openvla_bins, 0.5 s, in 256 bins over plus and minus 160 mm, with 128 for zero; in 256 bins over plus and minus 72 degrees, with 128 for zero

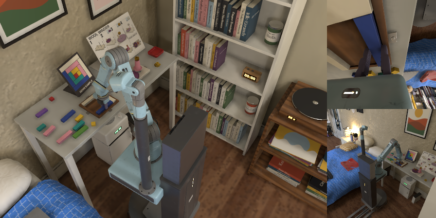R -364 -14 1874, 1 68 74, 81 43 -41, 24. Base. Camera 1393, -1 -68 -73

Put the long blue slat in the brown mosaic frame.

129 129 128 128 128 128 1 128 128 128
